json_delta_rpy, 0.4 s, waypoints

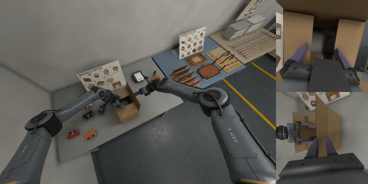R 590 7 282, 1 69 -72, 53 -61 -58, 27. L 541 153 205, 14 -31 -94, -91 -41 0, 94. Base. Head 0 63. Camera 223 0 1033, 45 0 -89, 0 -100 0

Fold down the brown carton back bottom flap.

{"right": {"position": {"x": -2.3, "y": 8.4, "z": -2.6}, "rotation": {"roll": -0.7, "pitch": -0.5, "yaw": 1.9}, "grip": 0.28}, "left": {"position": {"x": -0.8, "y": -0.4, "z": -1.8}, "rotation": {"roll": -0.1, "pitch": 0.1, "yaw": 0.0}}, "base": {"forward": 0.1, "left": 0.0, "turn_left": 0.0}}
